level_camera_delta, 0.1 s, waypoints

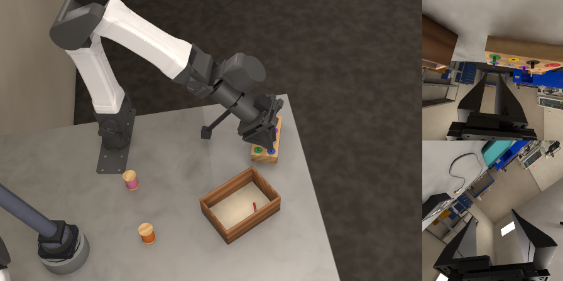R -139 882 153, 96 14 22, -13 -46 88, 75. L 51 952 717, 70 68 -22, 29 1 96, 22. Camera 1009, -7 79 61, 100 8 0

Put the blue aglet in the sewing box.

L499515499501500500500
